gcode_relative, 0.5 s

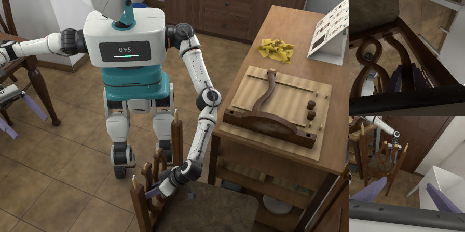R 436 -347 1035, 52 67 -53, 85 -45 27, 128. L 573 67 748, -10 -67 -74, 85 -44 28, 30. Base. Camera 1215 184 1880, -69 0 -73, 3 100 -3

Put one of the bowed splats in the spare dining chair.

T2 G91 G1 X-0.3 Y0.1 Z-16.7 A0.2 B-0.1 C0.0 S50.1
